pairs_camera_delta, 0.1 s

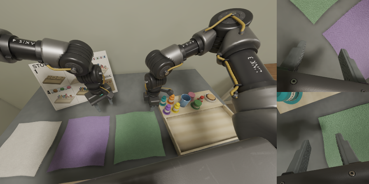R 73 82 564, 0 66 75, 13 75 -65, 47. L -180 75 514, 3 69 72, -72 51 -46, 61. Base. Head -11 49. Camera 556, 0 -66 -75

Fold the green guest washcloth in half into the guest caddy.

R: position x=+0 y=+0 z=+0 | L: position x=+10 y=+5 z=+5 rotation rx=+0.5 ry=-6.3 rz=-6.3 grip=-4 | base forward=+0 left=+0 turn_left=+0.0
